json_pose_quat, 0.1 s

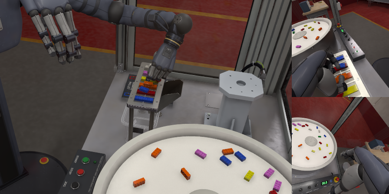R 610 -11 1381, 0 0 -100, 100 0 0, 96, tips 15 -12 123, 21 106 124, 4 106 125, -13 107 122, -28 104 102. L 442 418 1015, -32 -25 -91, -60 80 -1, 10, tips 17 -29 107, 18 -65 108, 7 -44 74, -10 -40 66, -22 -39 59. Base. Camera 1146 -297 1721, -55 56 -62, 68 73 6
{"right": {"position": [0.610, -0.011, 1.381], "rotation": [0.000, -0.707, -0.707, 0.000], "gripper": 0.096, "thumb": [0.015, -0.012, 0.123], "index": [0.021, 0.106, 0.124], "middle": [0.004, 0.106, 0.125], "ring": [-0.013, 0.107, 0.122], "little": [-0.028, 0.104, 0.102]}, "left": {"position": [0.442, 0.418, 1.015], "rotation": [0.194, 0.311, -0.928, 0.071], "gripper": 0.010, "thumb": [0.017, -0.029, 0.107], "index": [0.018, -0.065, 0.108], "middle": [0.007, -0.044, 0.074], "ring": [-0.010, -0.040, 0.066], "little": [-0.022, -0.039, 0.059]}, "base": [0.000, 0.000, 0.000]}

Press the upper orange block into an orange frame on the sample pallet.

{"right": {"position": [0.610, -0.010, 1.381]}, "left": {"position": [0.443, 0.418, 0.993], "rotation": [0.193, 0.312, -0.928, 0.067], "thumb": [0.018, -0.029, 0.107], "index": [0.018, -0.065, 0.107], "ring": [-0.010, -0.040, 0.067], "little": [-0.021, -0.039, 0.058]}}
